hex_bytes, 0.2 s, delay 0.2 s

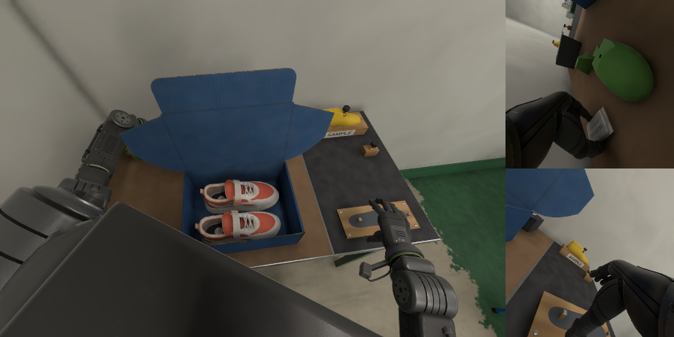R 311 536 180, 8 89 45, 16 -46 88, 81, tips 13 -10 103, 18 89 104, 3 90 105, -11 90 102, -24 88 86. L -327 628 544, -9 88 46, -98 0 -19, 22, tips 12 -14 104, 12 -61 105, 5 -36 57, -8 -34 52, -17 -33 47. Base. Head 25 57. Camera 640, 0 84 54, 100 0 0

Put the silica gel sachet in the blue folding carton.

8038048048008008000008008008008008008008008008008008008008008008007A2803749800800800EBC8008008008008008008007FF7F08018027F2800800800800800800800800
